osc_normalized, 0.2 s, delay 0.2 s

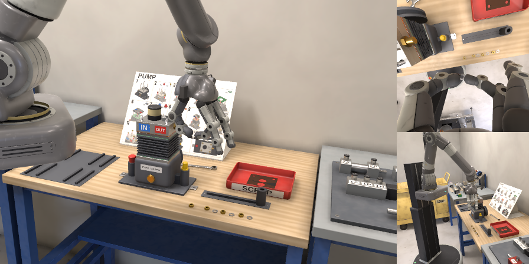R 490 45 985, 0 -1 -100, 54 -84 1, 7, tips 0 -18 158, 30 98 175, 0 13 160, -30 95 176. Base. Camera 46 -879 1354, 42 85 -33, 90 -43 4

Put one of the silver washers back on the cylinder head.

[-0.073, 0.254, 0.103, 0.005, -0.002, 0.308, 1.00, 0.000, 0.000, 0.000, 0.000, 0.000, 0.000, 0.000, 0.000, 0.000, 0.000, 0.000, 0.000, 0.000, 0.000, 0.000]
